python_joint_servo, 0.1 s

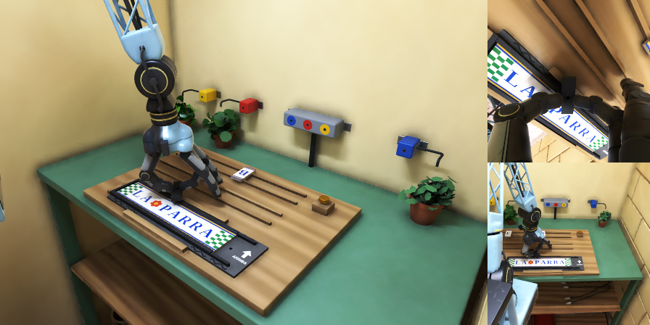R joints -18 31 -16 137 33 11 0, 513 17 879, 7 -3 -100, 87 -48 8, 16, tips 0 -22 158, 30 101 174, 0 18 161, -30 96 176. Torso joints 541. Camera 231 -704 1330, 49 75 -45, 84 -55 1
arm.servo_j([-0.314, 0.537, -0.286, 2.388, 0.583, 0.198, 0.008])
arm.gripper.move(0.016)
arm.move_thumb(0.000, -0.022, 0.158)
arm.move_index(0.030, 0.101, 0.174)
arm.move_middle(0.000, 0.018, 0.161)
arm.move_ring(-0.030, 0.096, 0.176)
torso.move(0.541)

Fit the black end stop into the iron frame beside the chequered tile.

arm.servo_j([-0.239, 0.553, -0.352, 2.365, 0.613, 0.233, 0.062])
arm.gripper.move(0.001)
arm.move_thumb(0.000, -0.016, 0.156)
arm.move_index(0.030, 0.098, 0.175)
arm.move_middle(0.000, 0.009, 0.156)
arm.move_ring(-0.030, 0.095, 0.176)
